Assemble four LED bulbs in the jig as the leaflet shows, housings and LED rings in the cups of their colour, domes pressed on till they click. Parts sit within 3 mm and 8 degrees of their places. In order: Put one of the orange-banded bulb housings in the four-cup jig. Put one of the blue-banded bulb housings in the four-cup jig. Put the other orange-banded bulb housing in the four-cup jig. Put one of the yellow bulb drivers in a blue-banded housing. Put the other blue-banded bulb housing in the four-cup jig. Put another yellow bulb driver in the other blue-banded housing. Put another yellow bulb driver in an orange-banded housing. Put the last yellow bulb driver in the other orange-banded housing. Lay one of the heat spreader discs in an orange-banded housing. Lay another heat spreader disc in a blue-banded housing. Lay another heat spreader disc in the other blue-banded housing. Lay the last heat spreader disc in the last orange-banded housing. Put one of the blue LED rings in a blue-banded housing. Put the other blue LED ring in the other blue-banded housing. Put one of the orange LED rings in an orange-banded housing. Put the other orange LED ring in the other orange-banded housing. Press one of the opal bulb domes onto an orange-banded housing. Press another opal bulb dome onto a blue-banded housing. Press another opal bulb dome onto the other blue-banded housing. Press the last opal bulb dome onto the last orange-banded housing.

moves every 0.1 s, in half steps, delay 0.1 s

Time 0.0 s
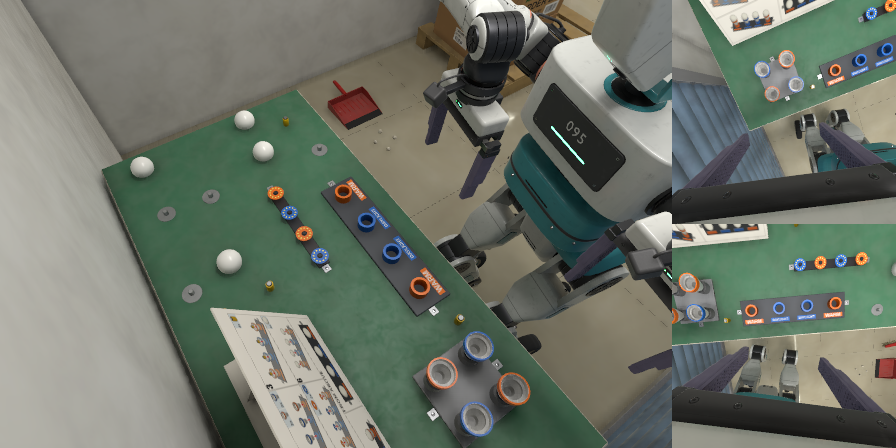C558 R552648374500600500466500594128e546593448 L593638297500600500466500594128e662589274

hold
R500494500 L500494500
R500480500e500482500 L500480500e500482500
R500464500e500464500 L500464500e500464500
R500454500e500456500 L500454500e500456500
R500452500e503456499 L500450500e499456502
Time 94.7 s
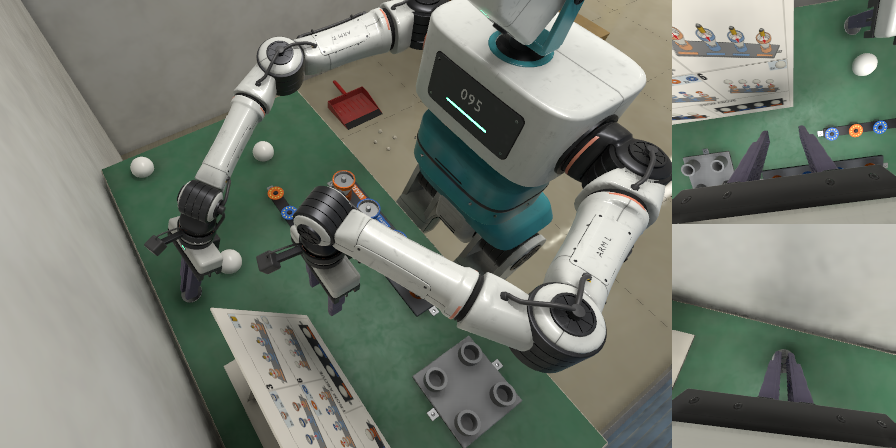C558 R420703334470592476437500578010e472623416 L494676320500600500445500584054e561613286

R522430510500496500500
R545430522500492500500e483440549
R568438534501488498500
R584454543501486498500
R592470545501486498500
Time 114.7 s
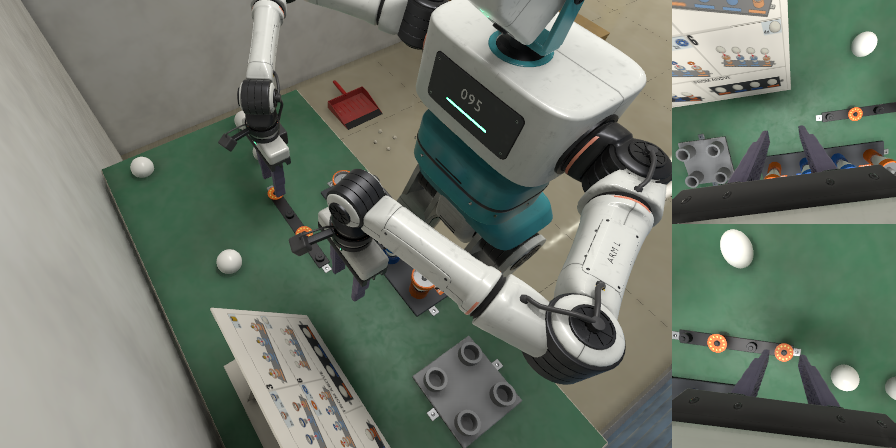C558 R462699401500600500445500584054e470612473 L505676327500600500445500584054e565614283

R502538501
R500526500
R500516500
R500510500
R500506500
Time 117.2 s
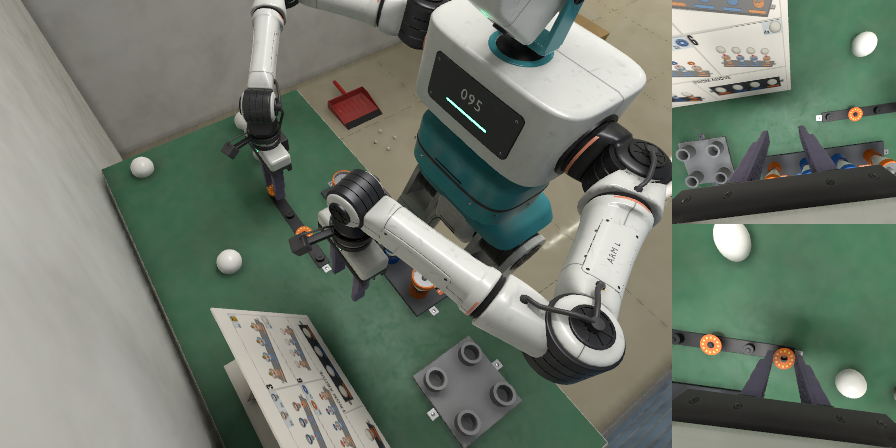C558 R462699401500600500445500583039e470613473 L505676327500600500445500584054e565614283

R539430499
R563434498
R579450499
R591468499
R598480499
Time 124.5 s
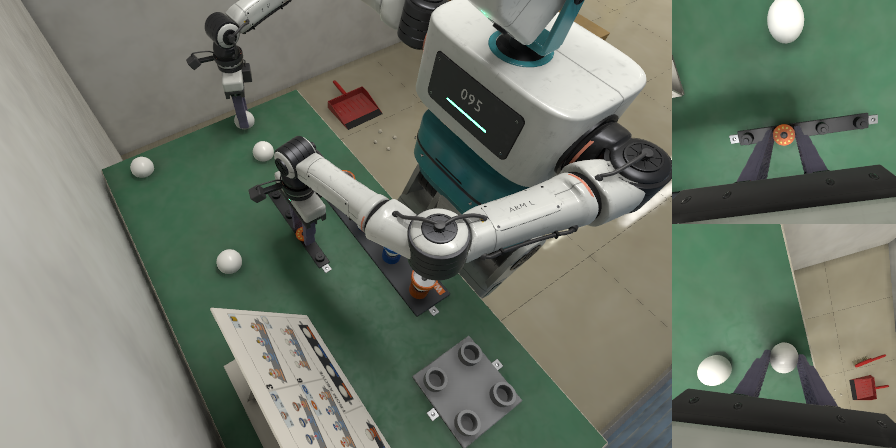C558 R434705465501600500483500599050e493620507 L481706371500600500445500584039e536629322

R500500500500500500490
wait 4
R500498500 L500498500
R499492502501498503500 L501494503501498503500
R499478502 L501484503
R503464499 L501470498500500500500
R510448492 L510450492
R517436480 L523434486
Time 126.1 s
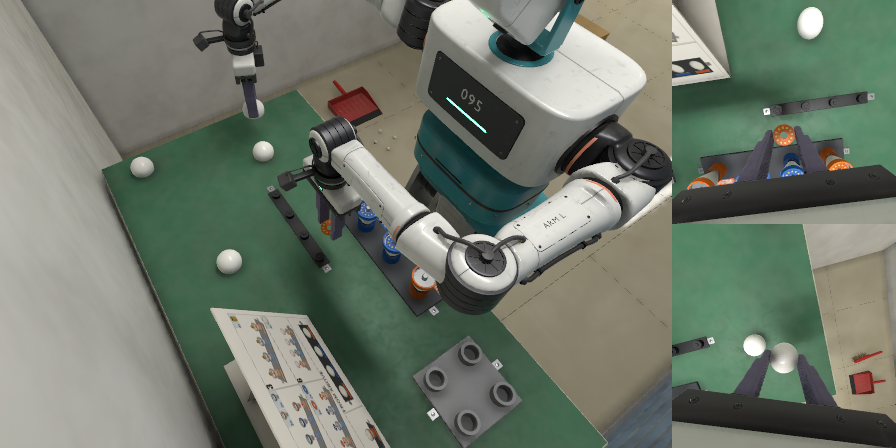C558 R449683449499600501482499598050e495619509 L501685361498600500445499583039e546617300

R569482426 L596488450
R569488426 L596492450
R569492426e469484471 L597496449
R569494426e464478463 L597498449
R569494426 L596500450
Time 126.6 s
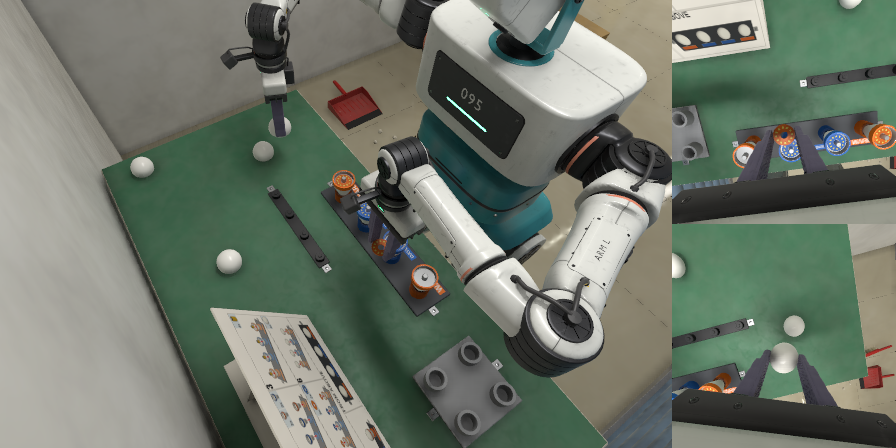C558 R468680429499600501482499598050e487615501 L528683347498600500445499583039e566616282

R569496426 L586500455
R569496426 L572502463
R570496424 L551508473
R568498427e457472420 L531510485
R560502436e465472421 L514506493
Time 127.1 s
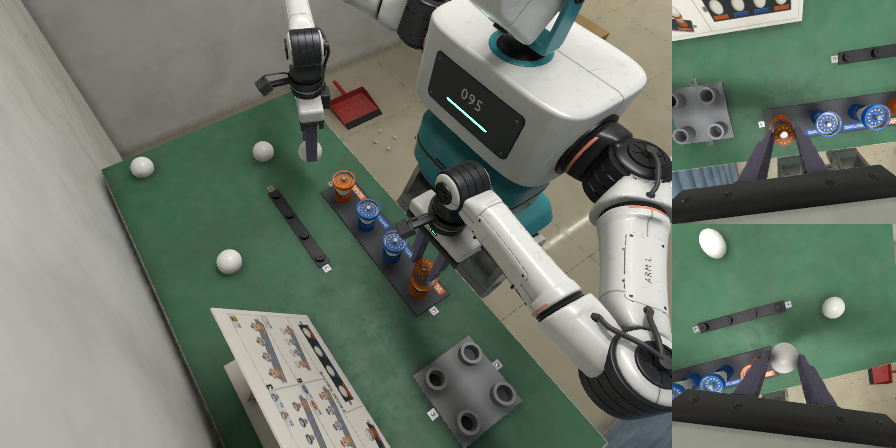C558 R488679408499600501482499598050e474608482 L545684338499600500445500583039e583617273

R549502446 L504502498
R538504460
R523508475
R510506488
hold
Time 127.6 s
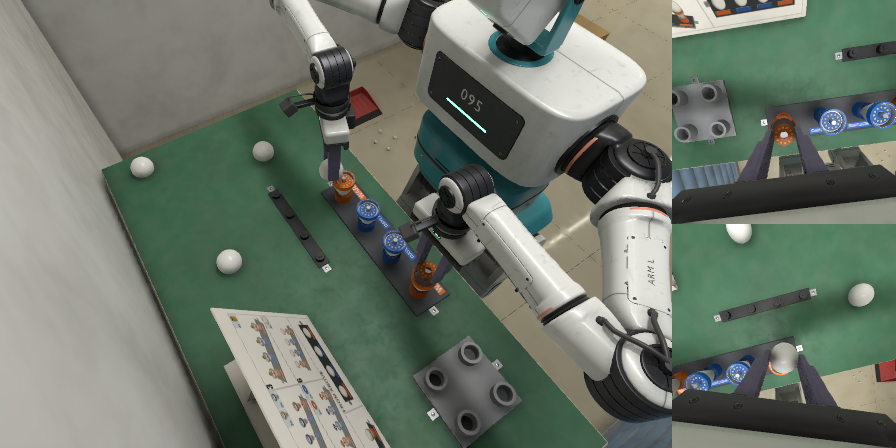C558 R497680399500600500482500598050e469606468 L545684338500600500445500583039e584617273

hold
hold
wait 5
L499512497
L498522496500502500500
L499524497
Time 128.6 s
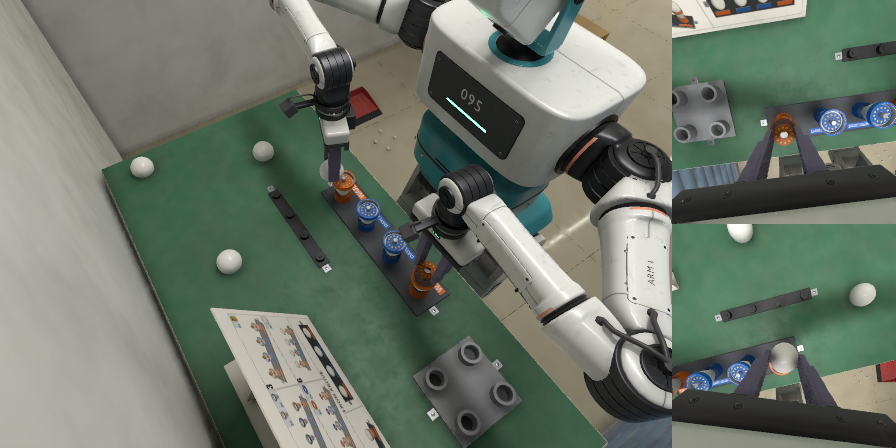C558 R497680399500600500482500598050e469606469 L545686338500600500445500584039e584619273

L500520500500500500510
L500512500500500500509
hold
hold
hold
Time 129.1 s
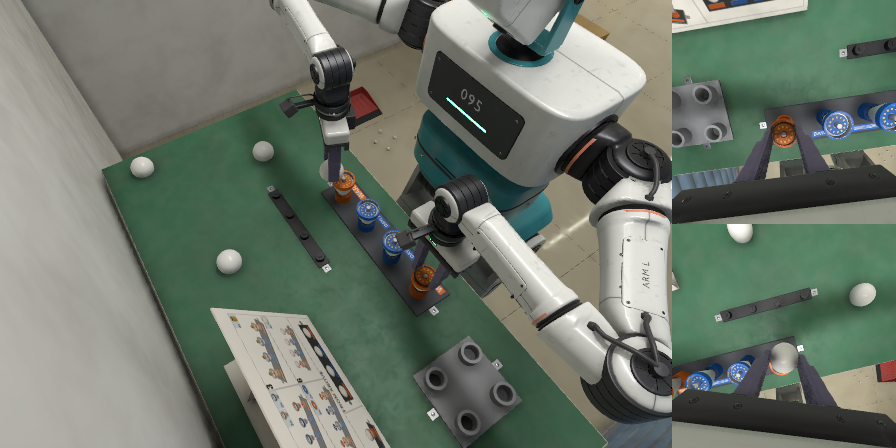C558 R497680399500600500482500598050e469606469 L545689337500600500446500584048e584621273

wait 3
L497498501
L497494501
L500486500
L501476498500500500516
L504460486
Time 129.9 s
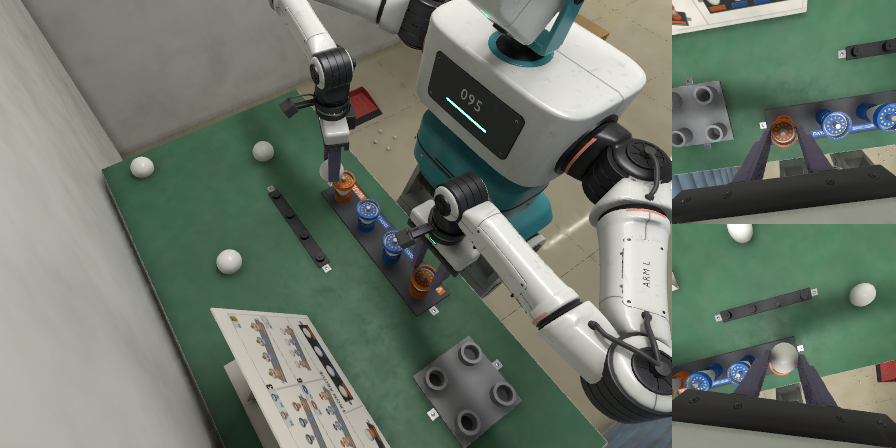C558 R497680399500600500482500598050e469606469 L545687337500600500446500584048e584619273

L512448467
L521450442
L528462420
L531478411e610496488
L532488406e609498497
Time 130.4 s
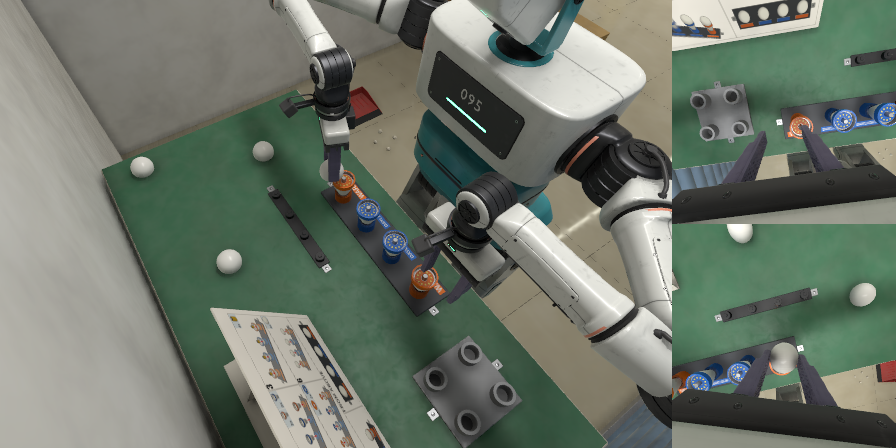C558 R497680399500600500482500598050e469606469 L550675323499600500446499584064e606615269

L532494406
L532498406
L533500405
L532502406
L529504419
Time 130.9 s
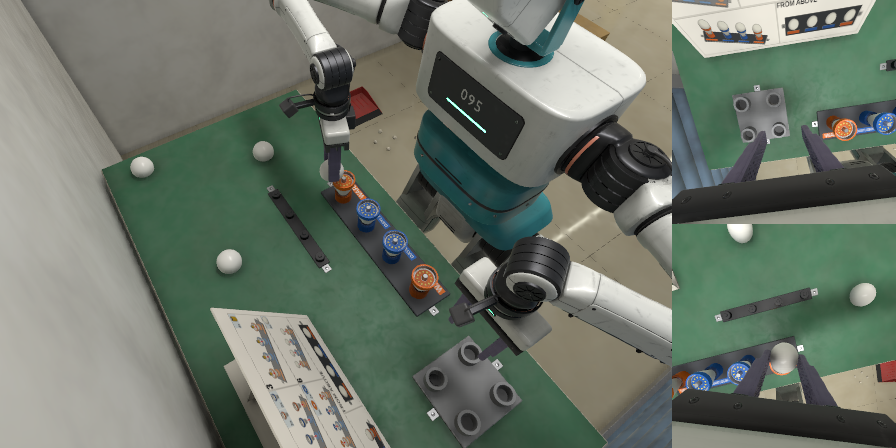C558 R497680399500600500482500598050e469606469 L559674296500600501446499584064e632617272

L523504431
L515508450
L510510470
L504506486
hold
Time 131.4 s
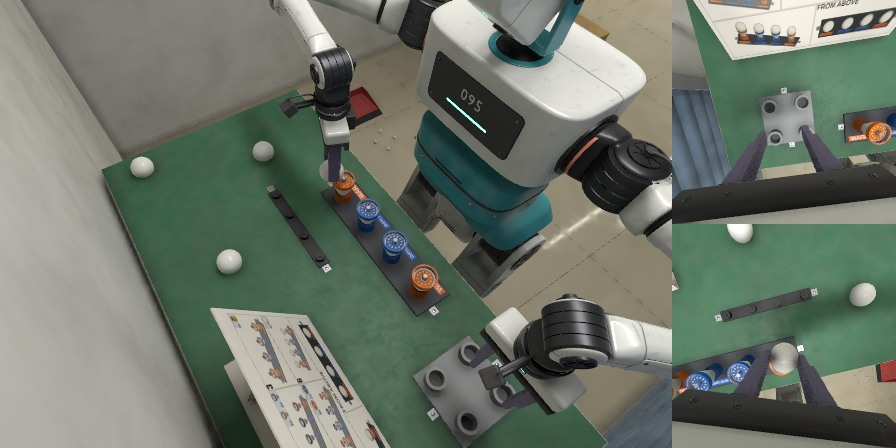C558 R497680399500600500482500598050e469606469 L564676282500600500446500584064e638618275

L500500500
hold
R504500500
R518502502
R533504504
R533508504
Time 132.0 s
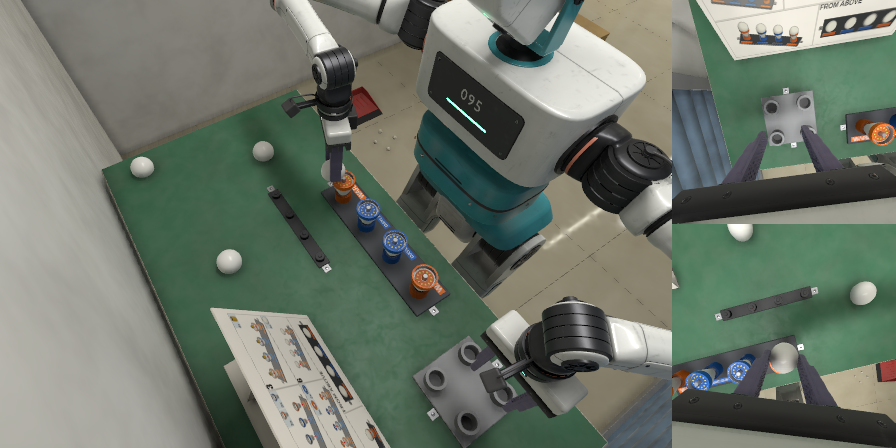C558 R499680399500600500482500598050e469606467 L564676282500600500446500584064e638618275

R526514505
R513516501
R504516500
R500516500
R500514500
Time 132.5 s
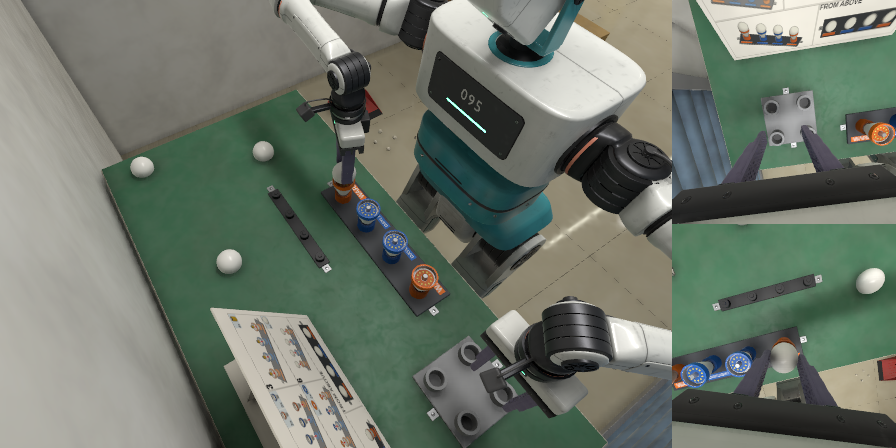C558 R504684400500600500482500598050e468608465 L564676282500600500446500584064e638618275

R500510500
R500508500
R500510500
R500512500
R499516502
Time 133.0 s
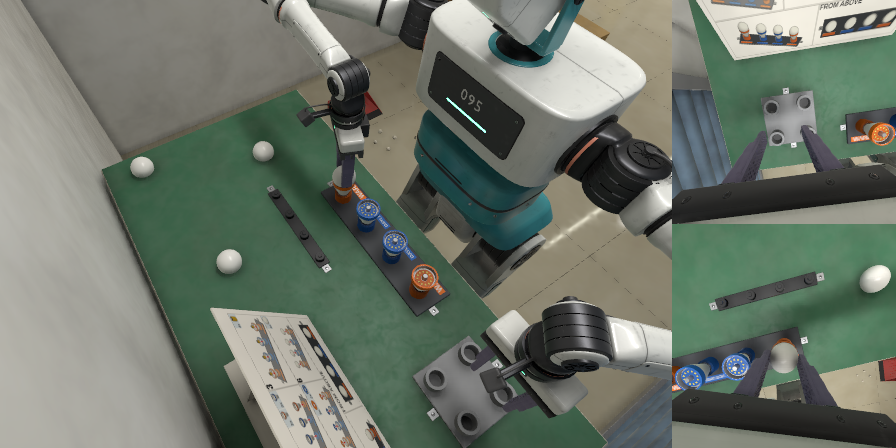C558 R504686400500600500482500598049e468609465 L564676282500600500446500584064e638618275

R499522502
R499526502
R499526502
R499528502
hold
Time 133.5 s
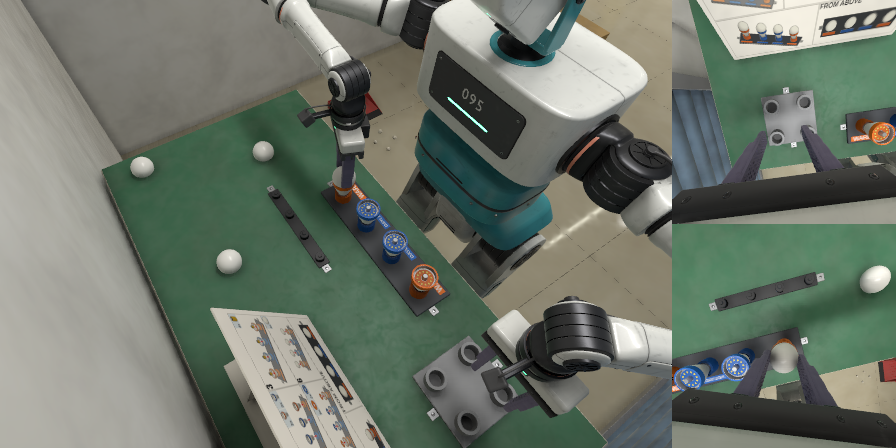C558 R504687400499600500482500598049e468609465 L564676282500600500446500584064e638618275

hold
R500518500
R500508500500500500515
R500504500e500492500
R500500500
L500500500
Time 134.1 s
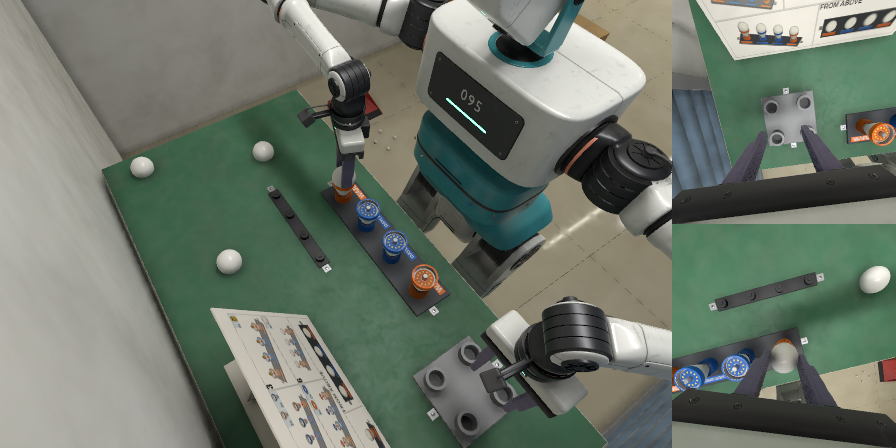C558 R504687400499600500482500598049e468608464 L564676282500600500446500584064e638618275

hold
hold
hold
R500496500
R500488500
R500470500
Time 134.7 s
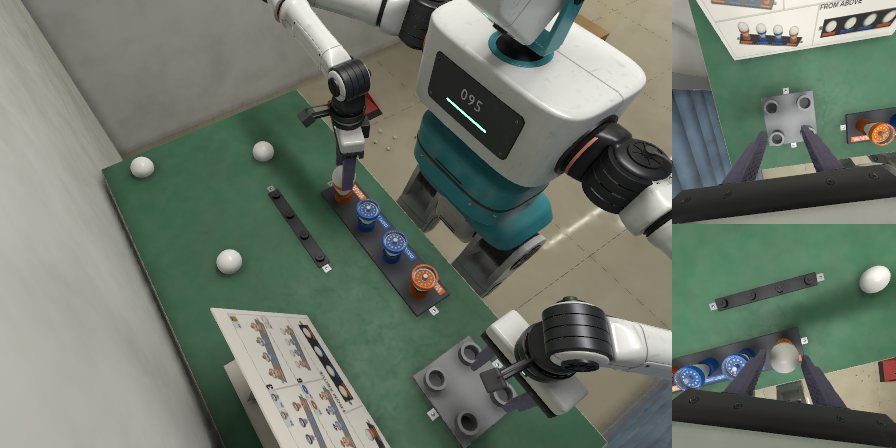C558 R504686400499600500482500598064e468607465 L564676282500600500446500584064e638618275

R497456501500500500506
R480460513500496500500
R457472530500490500500
R439486544501488498500
R427498551501486498500
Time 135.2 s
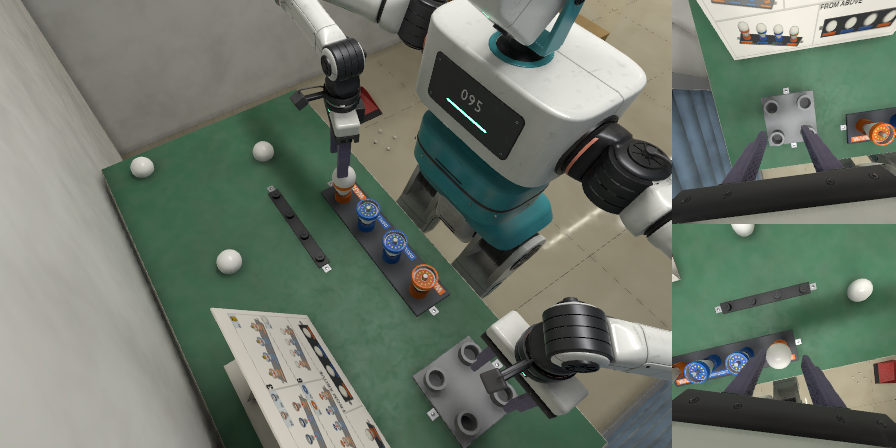C558 R497677404499600499477500597070e472607477 L564676282500600500446500584064e638618275

R423504553502484501500
R423508553502482501500
R423512553502482501500
R423514553502484501500
R423516553502484501500e529510540
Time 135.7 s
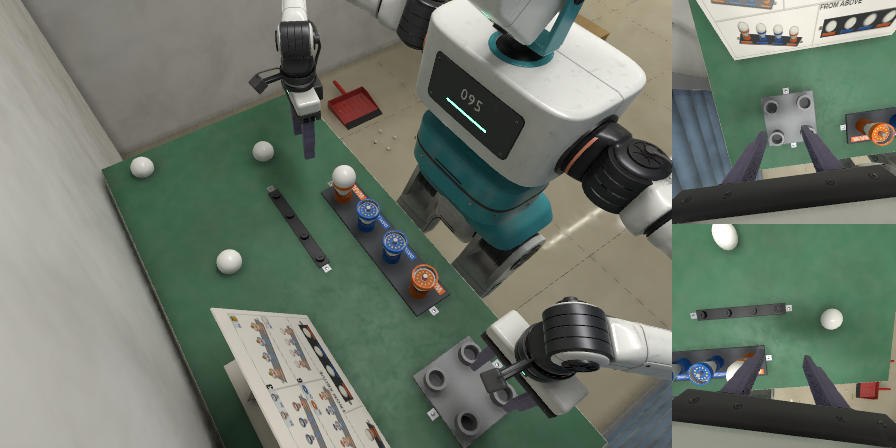C558 R476678419500600500462500593070e481613495 L564676282500600500446500584064e638618275

R423520553501484503500
R425524549499484502500
R429530547500484500500
R441536540502486501500
R454540530501490503500
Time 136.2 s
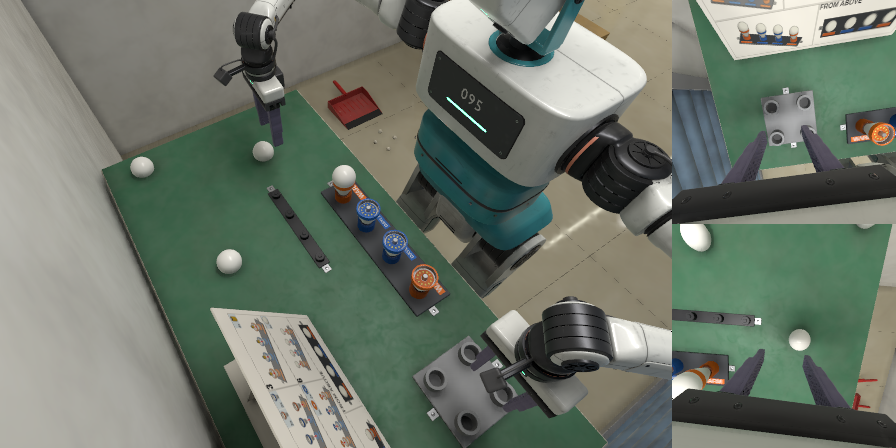C558 R456685432501600500449501586070e487616501 L564676282500600500446500584064e638618275

R475536517
R490528508502498501500
R496514502
R498504499
hold
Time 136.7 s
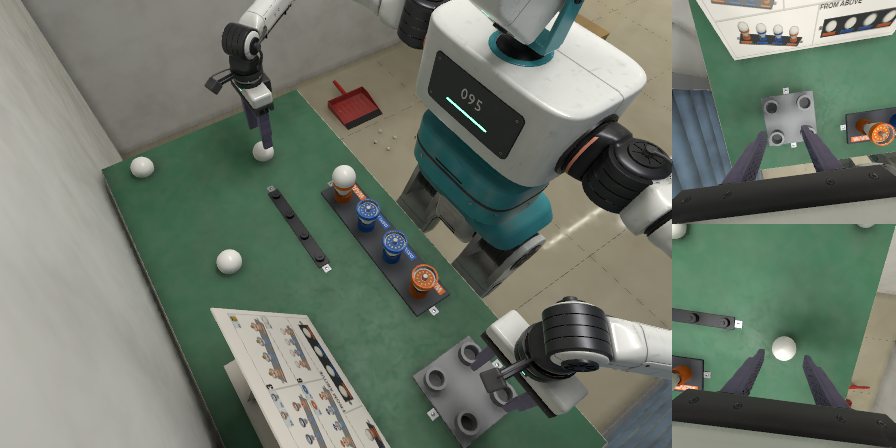C558 R451693436500600500445500584070e486618501 L564676282500600500446500584064e638618275

hold
hold
R498518499499500502500
R498538499
R498552499
R500554500
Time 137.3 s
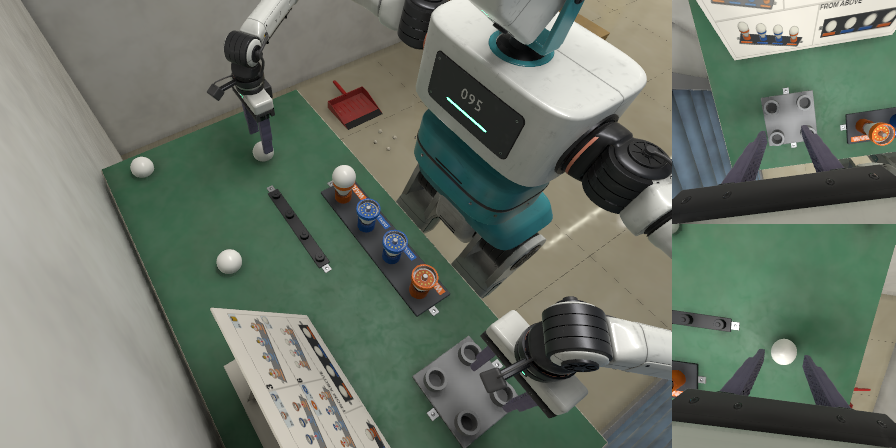C558 R450700436500600500445500584070e486619500 L564676282500600500446500584064e638618275

R500536500
R500516500
R500506500
hold
hold
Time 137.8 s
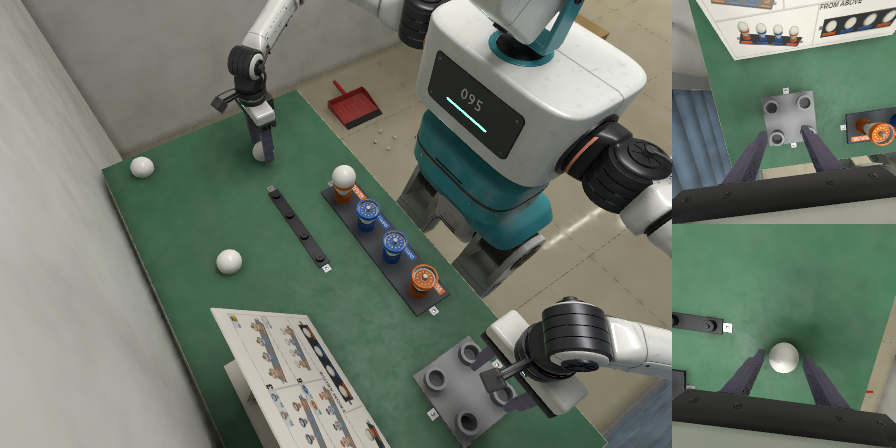C558 R450705436500600500445500584070e485620500 L564676282500600500446500584064e638618275

R500500500500500500460
R500500500500500500460
R500500500500500500460
hold
R500500500500500500460
R500500500500500500460
R500500500500500500490
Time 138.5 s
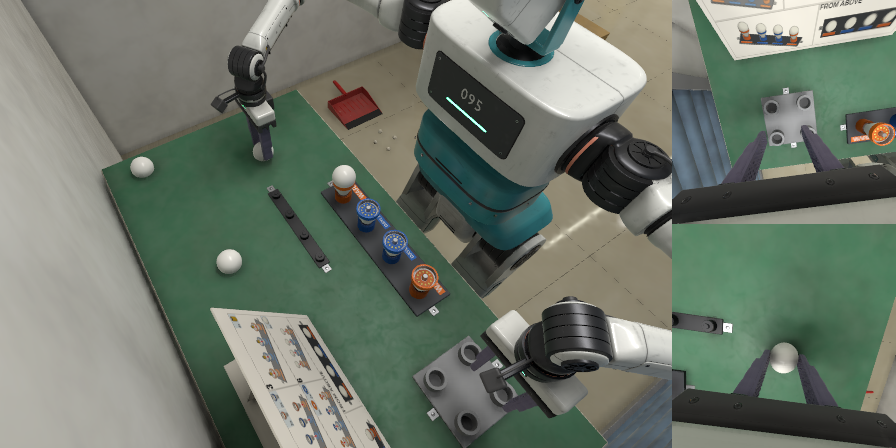C558 R450705436500600500445500584049e485620500 L564676282500600500446500584064e638618275

R500500500500500500490
R500500500500500500490
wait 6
R500498500
R500492500
R500478500
R501464498
R502446494
R507432485
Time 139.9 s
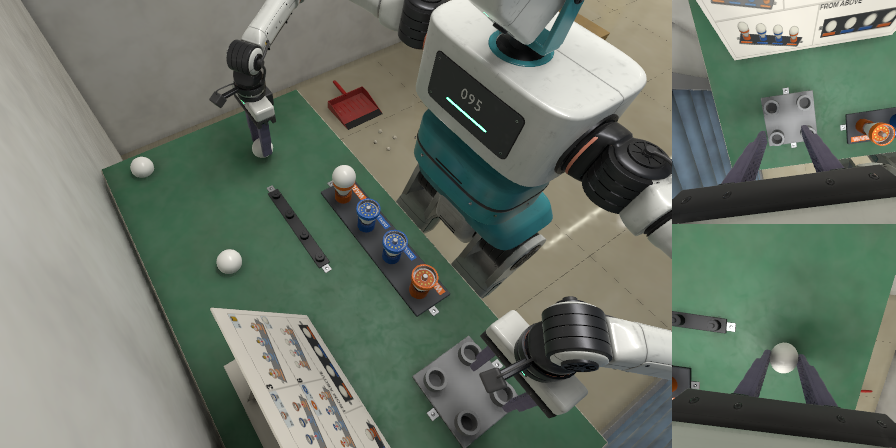C558 R450699435499600500445500584049e486619501 L564676282500600500446500584064e638618275

R519428467e490480486
R530434446e476472470
R538450427e464478456
R545468415499500497500e459480442
R549484413e459482438
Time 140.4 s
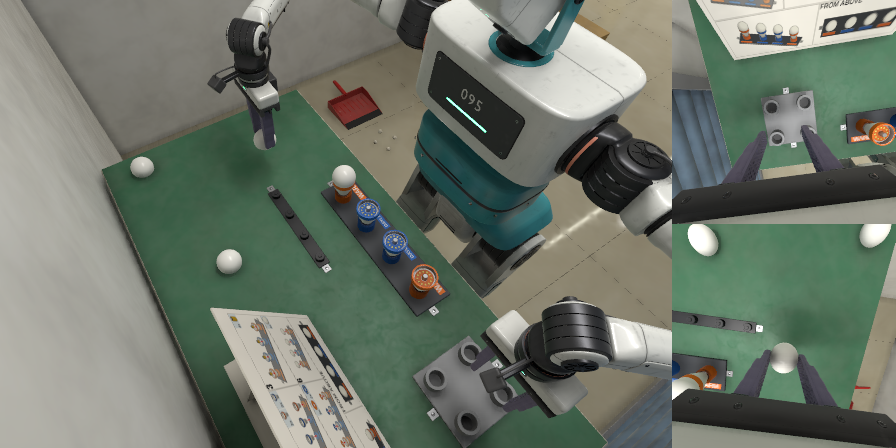C558 R458682421499600500445499584049e479613491 L564676282500600500446500584064e638618275

R552492412e462480433
R559494416
R563492421
R571494427
R576494430
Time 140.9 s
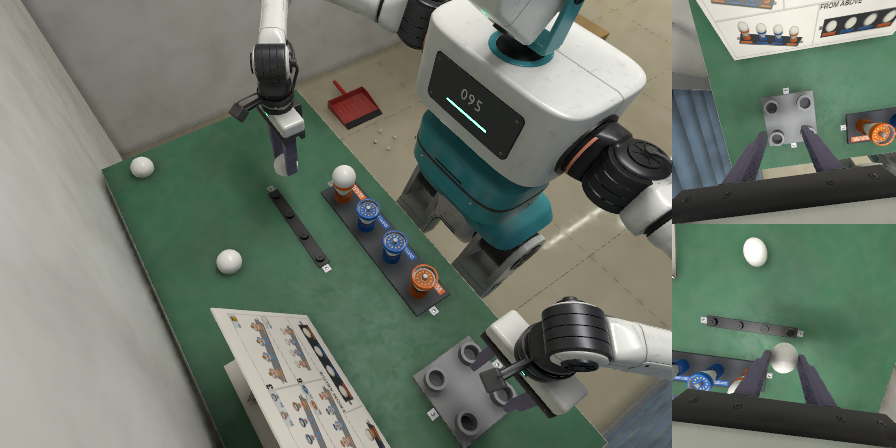C558 R474679398500600500446500584049e470608471 L564676282500600500446500584064e638618275

R581494438e484480425
R583494444
R587494449
R588496452
R578500457
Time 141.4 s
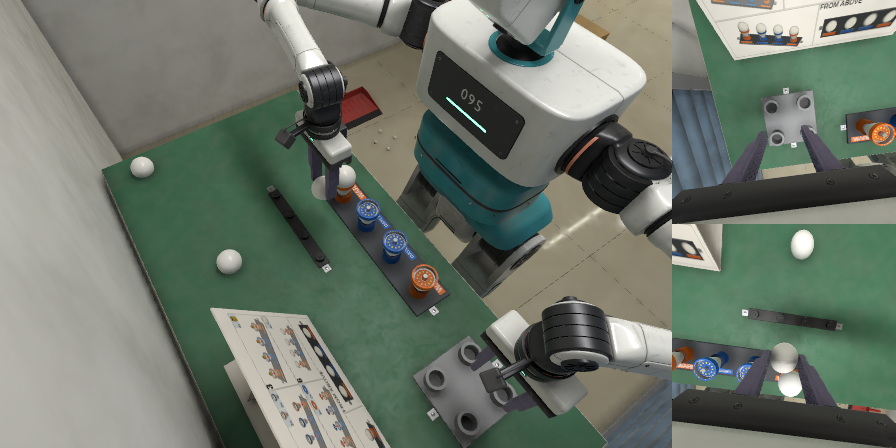C558 R497678382500600500446500584049e467603448 L564676282500600500446500584064e638618275

R566502464
R547506475
R529510485e505496470
R512508493
hold
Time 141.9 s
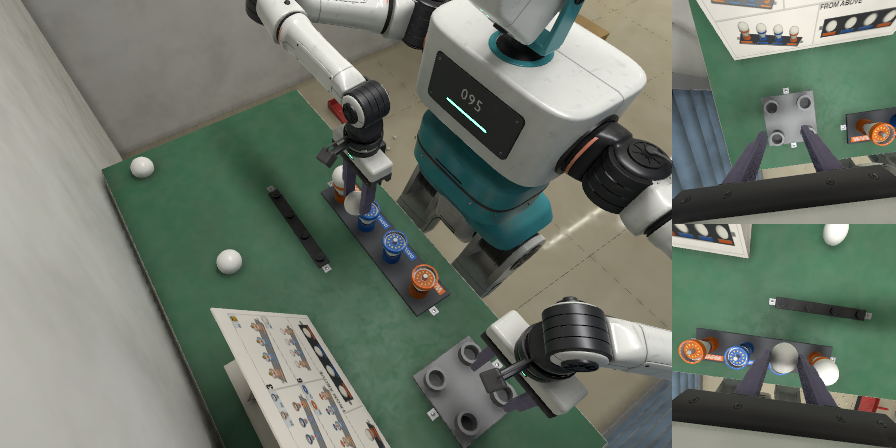C558 R511679375500600500445500584049e468602436 L564676282500600500446500584064e638618275

R500500500
hold
hold
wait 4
R517502511
R532504521
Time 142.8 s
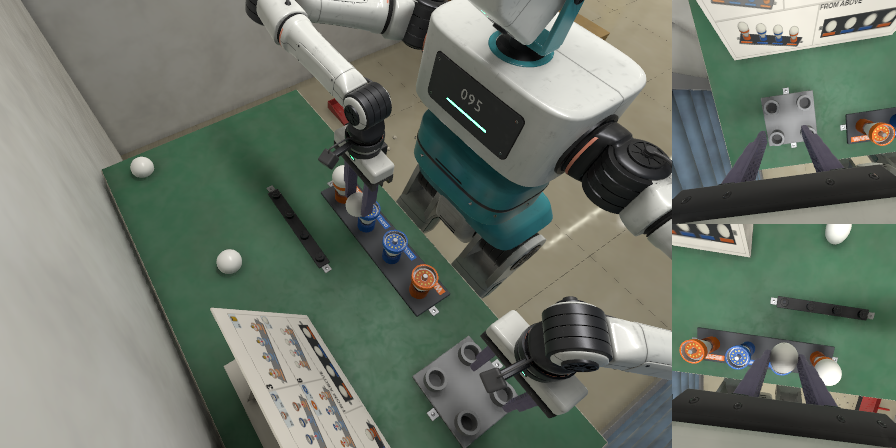C558 R512680375500600500446500584049e468602436 L564676282500600500446500584064e638618275

R530508519502500501500
R522514514
R512518508
R503520502
R500516500
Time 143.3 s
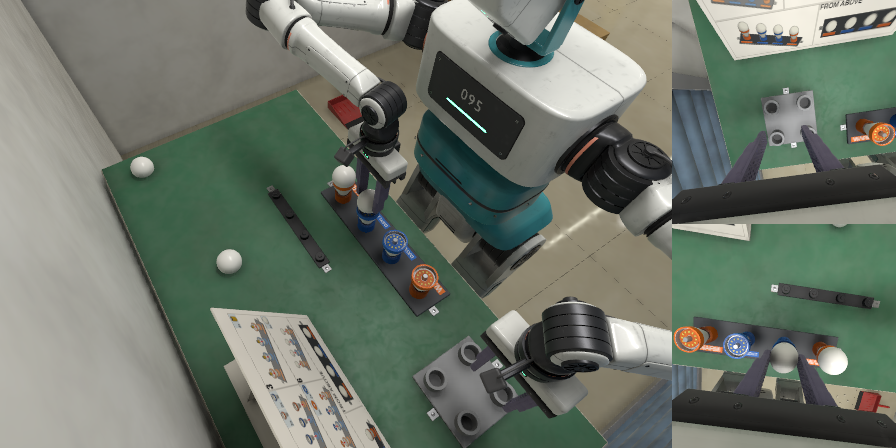C558 R518683379500600500446499584049e468604434 L564676282500600500446500584064e638618275

R500514500
R500510500
R500508500
R500510500
R500514500
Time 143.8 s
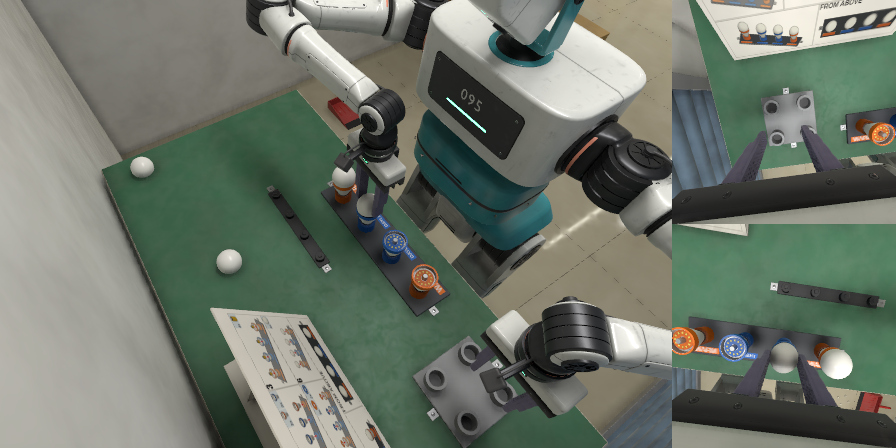C558 R518686379500600500446500584049e468605433 L564676282500600500446500584064e638618275

R500516500
R500522500
R499526502
R499526502
hold
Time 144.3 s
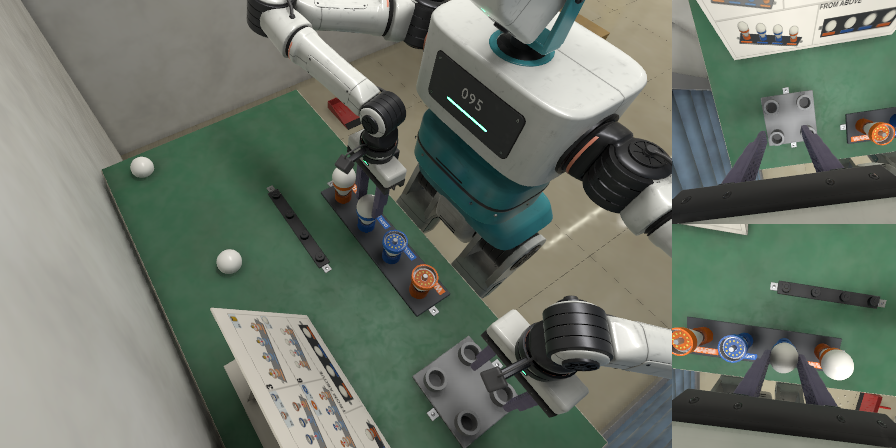C558 R518687379499600500446499584049e468606433 L564676282500600500446500584064e638618275

hold
R500516500500500500500
R500508500500500500515
R500502500
R500500500500500500500
hold
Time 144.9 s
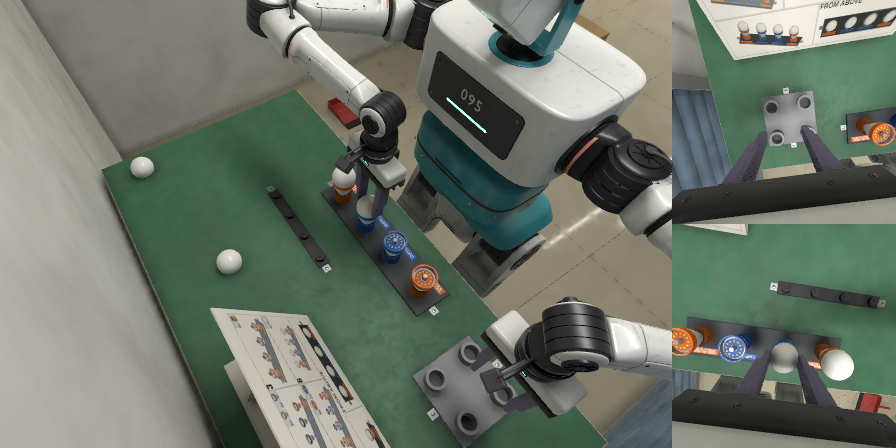C558 R518687379499600501445499584049e468605433 L564676282500600500446500584064e638618275

hold
hold
R500498500
R500494500
R500488500
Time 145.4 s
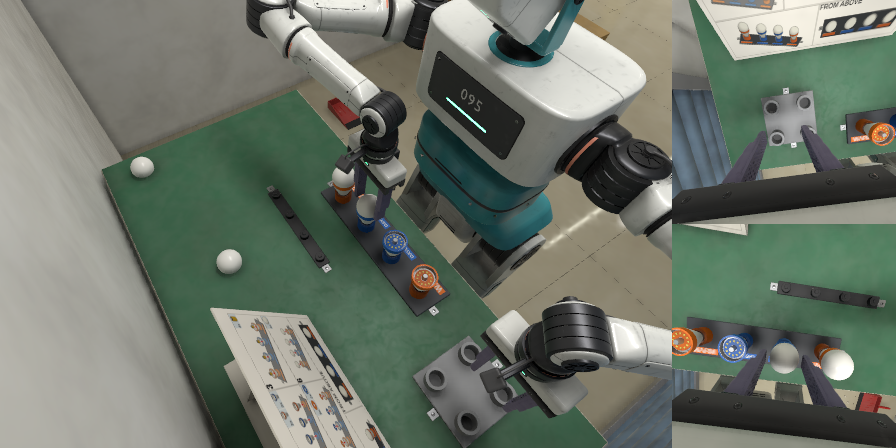C558 R518686379499600501445499584064e468605433 L564676282500600500446500584064e638618275

R500472500
R494456501500500500506e505472510
R474452507499504502500e503468533
R450456515498506503500
R423468524497508505500
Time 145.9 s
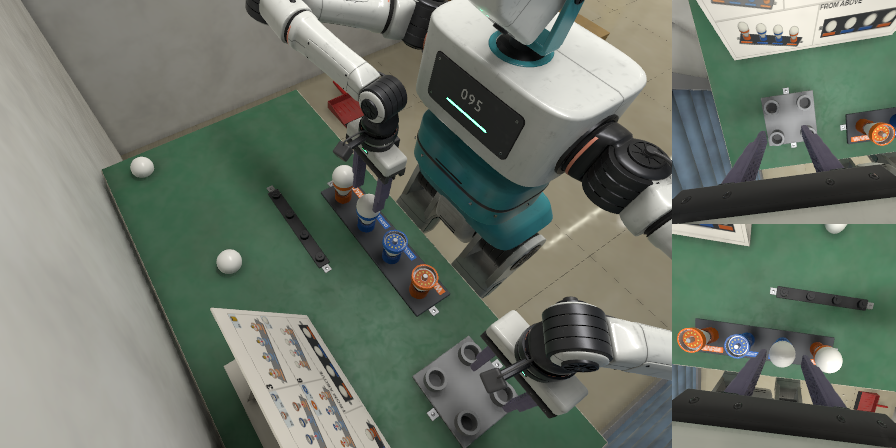C558 R514677380498600500447499585064e468599440 L564676282500600500446500584064e638618275

R403480528496510507500
R397490531497510508500
R394496532497510508500
R394502532497510508500
R396504533497510508500e511512560
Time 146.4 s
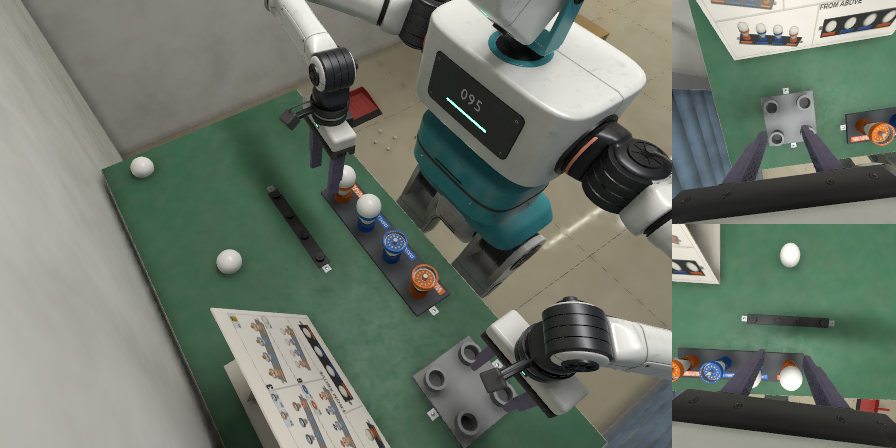C558 R487672388492600496455500589070e469603464 L564676282500600500446500584064e638618275

R397504531496510509500e513508554
R395504530496512509500
R395508530498512511500
R395510530498510511500
R397508531496510509500
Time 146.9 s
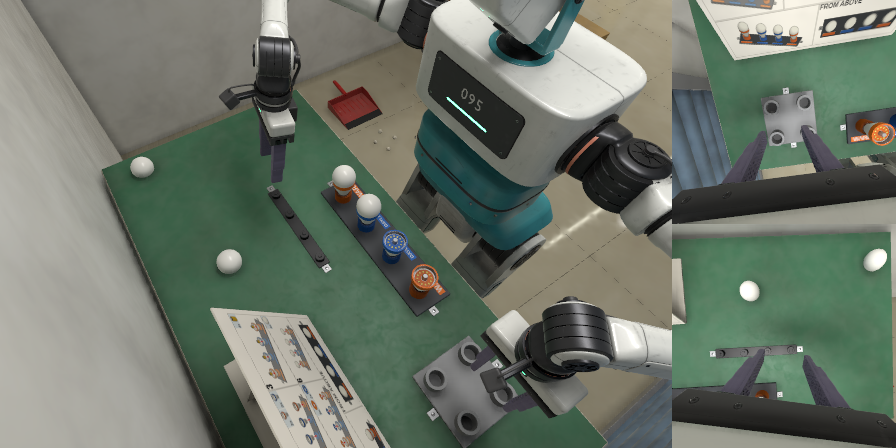C558 R457674397484599494464500593070e472607476 L564676282500600500446500584064e638618275

R397508531497510508500
R395510530499510509500
R395512530498512511500
R395512530498512511500
R395510530498510511500e497502493
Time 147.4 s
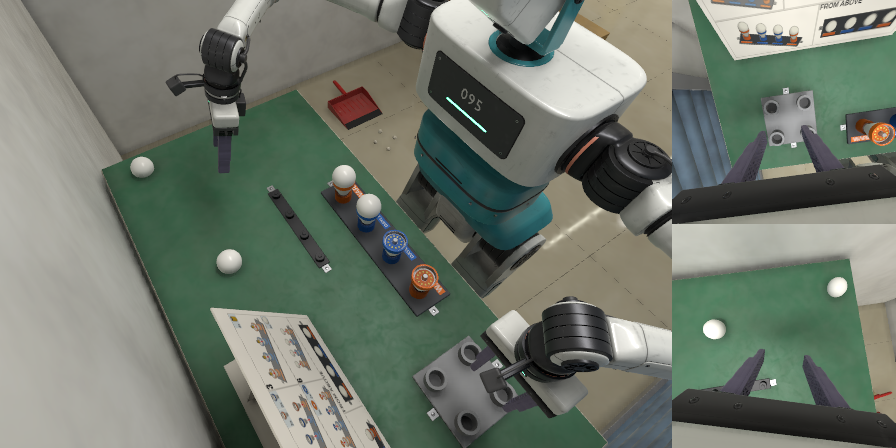C558 R428677405477597494474499597070e472610479 L564676282500600500446500584064e638618275

R396512528498510511500e497502491
R396514528498510511500e494504484
R396516528498510511500
R396518528498510511500
R397522527498510511500
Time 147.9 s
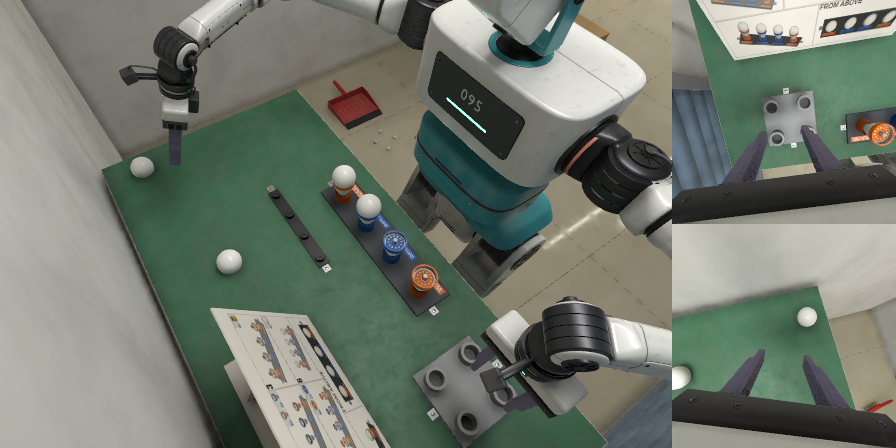C558 R399681414468595495484499599070e470612472 L564676282500600500446500584064e638618275

R400524526498510511500
R412528522499508509500
R431530515500508507500
R454528508
R476524501500502504500
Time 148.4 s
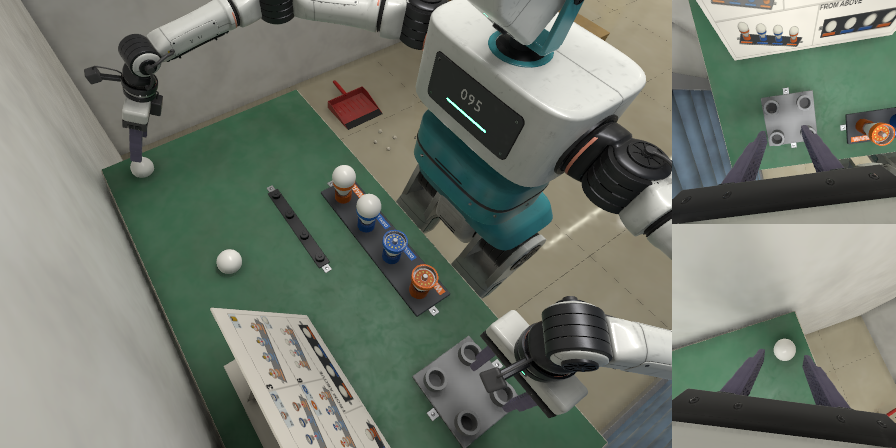C558 R376688421462593498492499600070e466618459 L564676282500600500446500584064e638618275

R489514498
R497504498
R501500498499500502500
hold
hold
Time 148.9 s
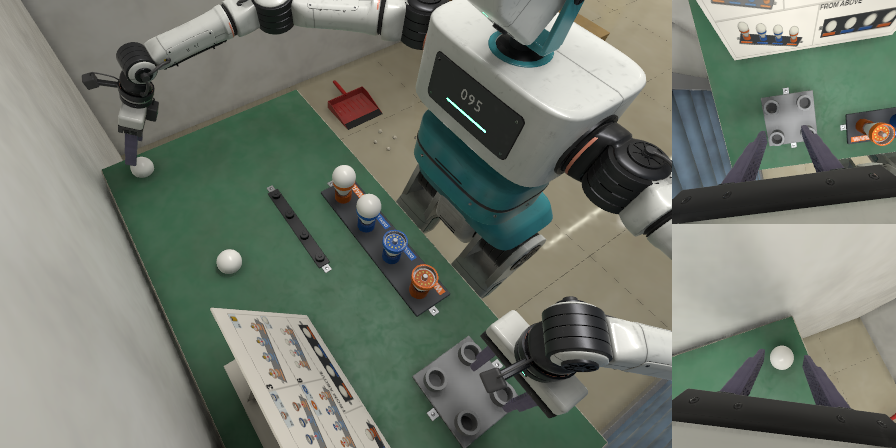C558 R374691421461592497492500600070e466619459 L564676282500600500446500584064e638618275

hold
R498524496
R498550496498500499500
R499562497
R498556499500500500500
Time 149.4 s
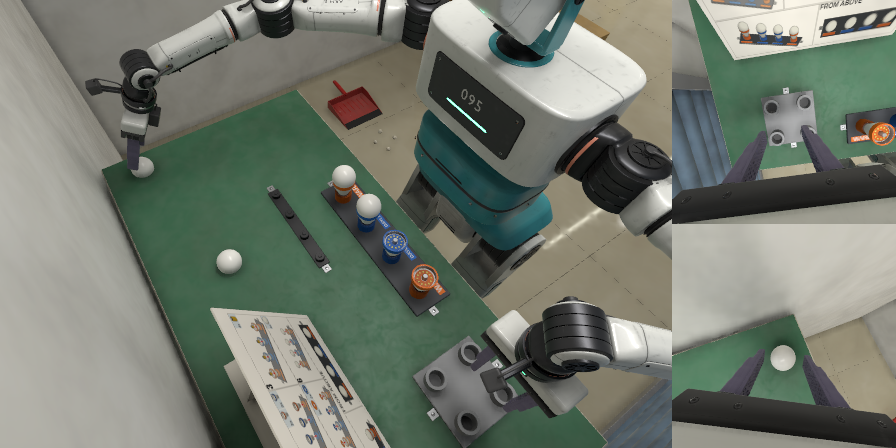C558 R373698421461592497492500600070e466624456 L564676282500600500446500584064e638618275

R501538498
R500516500
R500504500
hold
R500500500500500500460
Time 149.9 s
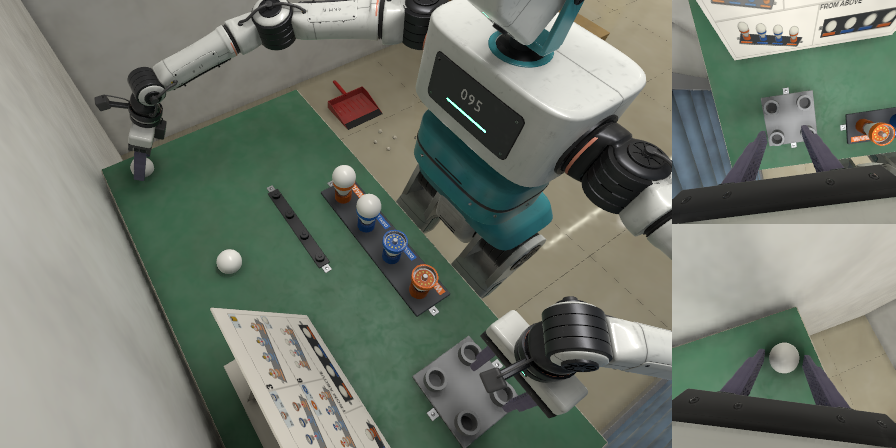C558 R374705421461592497492500600070e466627455 L564676282500600500446500584064e638618275

R500500500500500500460
R500502500500500500460
hold
R500500500500500500460
R500500500500500500490
R500498500500500500490
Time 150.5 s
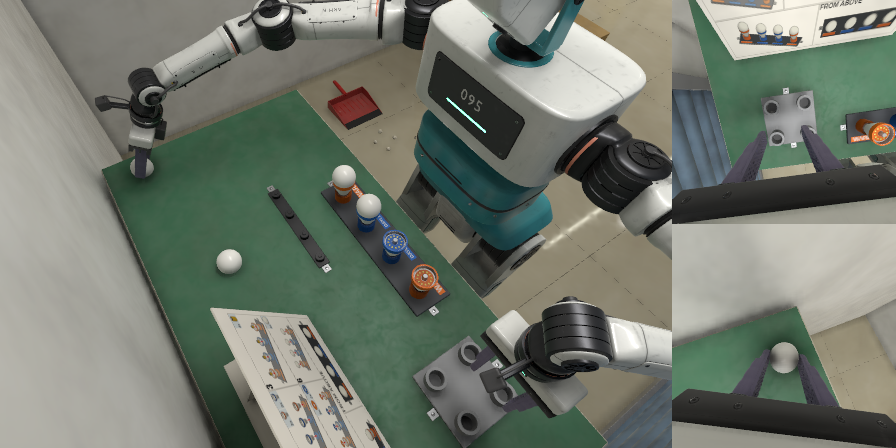C558 R374705421461592497492500600050e466627455 L564676282500600500446500584064e638618275

R500500500500500500490
R500500500500500500490
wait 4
R500496500
R501492503
R501480503
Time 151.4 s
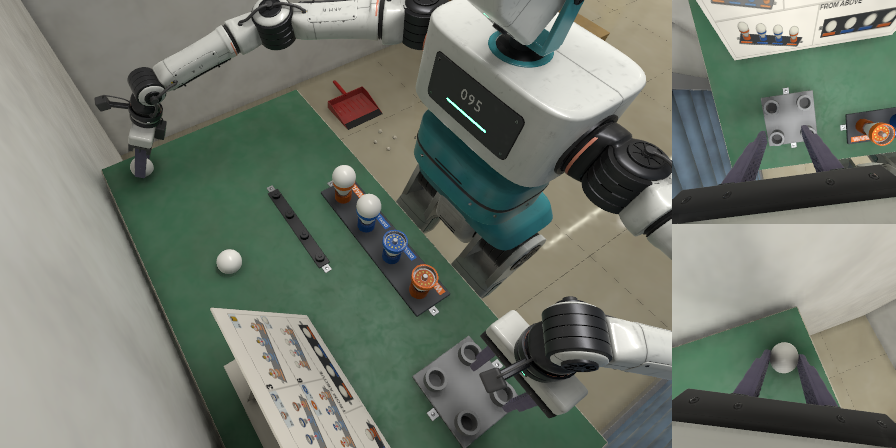C558 R374704421461592497492500600050e466626455 L564676282500600500446500584064e638618275

R503466499
R516450494501496498500
R533440486500492500500
R558444476500486500500
R579452465501480498500
